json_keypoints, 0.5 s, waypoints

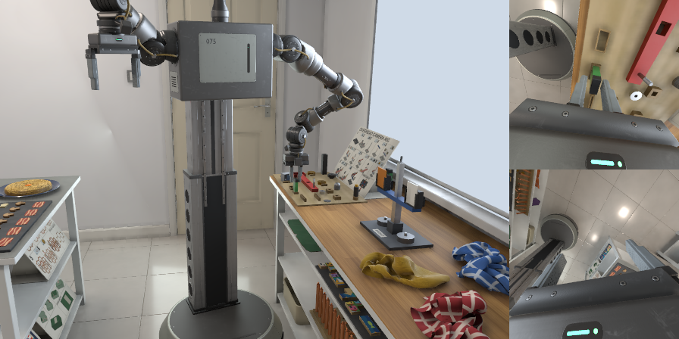R 460 -420 558, 0 0 -100, 48 -88 0, 110. L -57 393 74, 0 1 -100, 23 97 1, 26. Base. Camera 1603 -534 629, -89 38 -26, 40 92 0
{"right": {"points": [459.7, -419.5, 677.8, 428.5, -362.6, 557.7, 490.8, -476.7, 557.9]}, "left": {"points": [-56.8, 392.2, 193.8, -51.3, 415.4, 73.9, -62.2, 370.3, 73.7]}, "base": [0.0, 0.0, 0.000]}

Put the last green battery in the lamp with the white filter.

{"right": {"points": [459.9, -419.8, 677.6, 428.7, -362.9, 557.5, 491.0, -477.0, 557.6]}, "left": {"points": [-56.4, 392.0, 194.0, -51.6, 412.8, 74.1, -61.3, 372.6, 73.9]}, "base": [0.0, 0.1, 0.000]}
